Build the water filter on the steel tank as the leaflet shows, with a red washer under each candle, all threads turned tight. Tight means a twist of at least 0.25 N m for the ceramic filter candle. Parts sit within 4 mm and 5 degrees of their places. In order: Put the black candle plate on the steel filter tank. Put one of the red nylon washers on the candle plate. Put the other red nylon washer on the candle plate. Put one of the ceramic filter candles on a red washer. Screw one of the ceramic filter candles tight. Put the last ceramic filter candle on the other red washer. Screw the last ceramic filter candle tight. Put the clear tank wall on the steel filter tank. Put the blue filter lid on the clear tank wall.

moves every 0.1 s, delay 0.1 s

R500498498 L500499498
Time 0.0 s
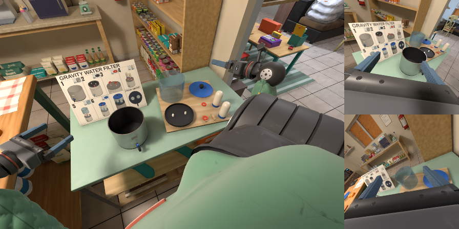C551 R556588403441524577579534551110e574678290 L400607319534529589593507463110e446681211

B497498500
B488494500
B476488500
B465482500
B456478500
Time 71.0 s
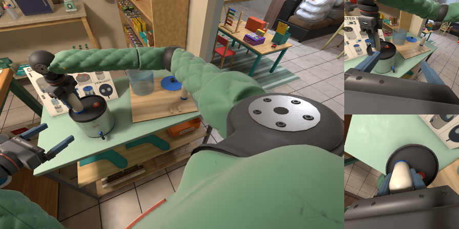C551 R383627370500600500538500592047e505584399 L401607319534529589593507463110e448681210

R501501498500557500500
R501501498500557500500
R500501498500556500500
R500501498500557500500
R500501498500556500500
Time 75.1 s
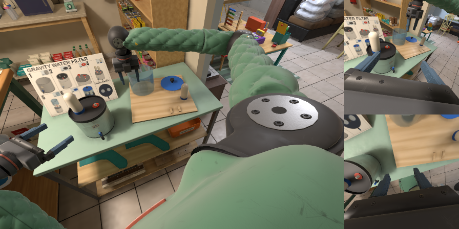C551 R450618401500600500594500535063e573570404 L400607318534529589593507463110e447681210

R547511520500477500500
R546510520500477500500
R546510519500477500500
R547511520500477500500
R547511520501477500500
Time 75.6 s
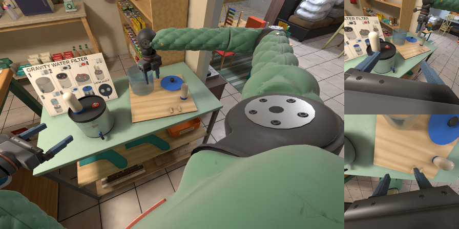C551 R475624413499600500570501571063e598563396 L400606318534529589593507463110e446681210

R547510520501477500500
R548511520500477499500
R547511520500477499500
R546511519500477500500
R546510519500478500503
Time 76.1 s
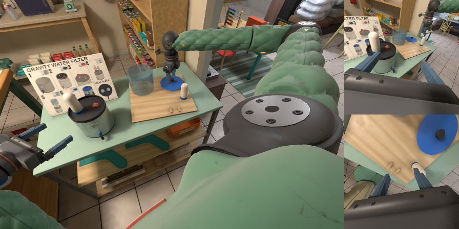C551 R501631425500600500533500594063e617556385 L400606318534529589593507463110e446681210

R543512517500481500500
R536513515500485500500
R524513510501490500500
R512512504501494500500
R504508501
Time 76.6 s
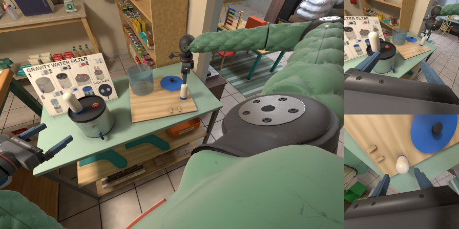C551 R519639433500600500505500600066e627550377 L399606318534529589593507463110e445681210

R501504499
R500500498500500500500
hold
hold
hold
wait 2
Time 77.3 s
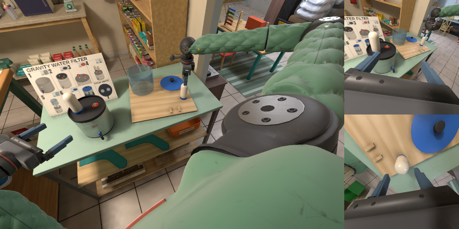C551 R520641433500600500503500600066e628550377 L400606318534529589593507463110e445681210

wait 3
R500508499
R500518499
R500527499
R500532498
R499532498
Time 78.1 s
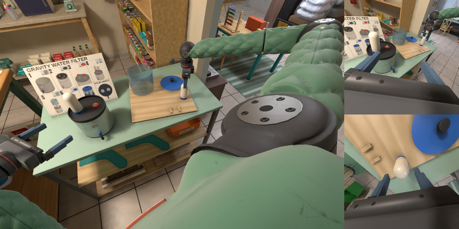C551 R520649434500600500503500600066e626552379 L400606318534529589593507463110e446681210

R499528499
R500520498
R501512498
R501505498
hold
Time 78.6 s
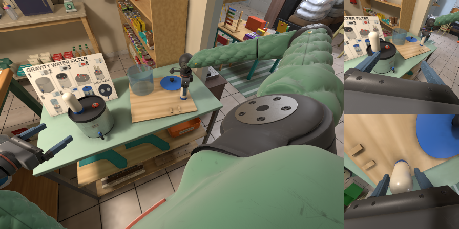C551 R520663433500600500503500600066e623557381 L400606318534529589593507463110e446681210

R499498499
R499498499500500500460
R500498499500500500460
R500499499500500500460
R500499499500500500460
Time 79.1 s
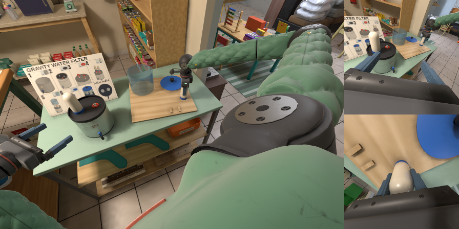C551 R520664433500600500503500600048e623557381 L400606318534529589593507463110e446681210

R500499499501500500490
R500499499501500500490
R500499499500500500490
Re495500504
hold
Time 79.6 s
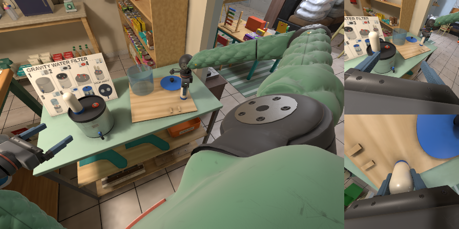C551 R520664433500600500503500600048e623557381 L400607319534529589593507463110e446681211

hold
hold
hold
R492495495
R482491492500499500500
R470485488500494500500
